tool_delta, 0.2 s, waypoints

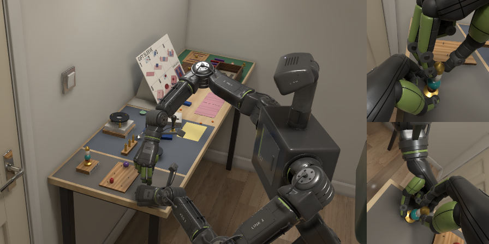R -46 1014 1355, 1 100 -1, -29 0 -96, 9, tips 13 35 124, 24 60 126, 6 59 125, -10 43 56, -22 42 51. L -46 1081 1348, 5 70 71, 99 3 -10, 14, tips 17 -27 124, 16 -66 125, 6 -45 63, -10 -43 56, -22 -42 51. Base. Camera 1094, 4 49 87, 100 -8 0

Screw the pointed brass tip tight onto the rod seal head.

R502502499499501528491t503511497i498494498m500496498r500500500l501500500 L499500501500500500486t499490498i501510497m500501500r500500500l501500500 B500500500
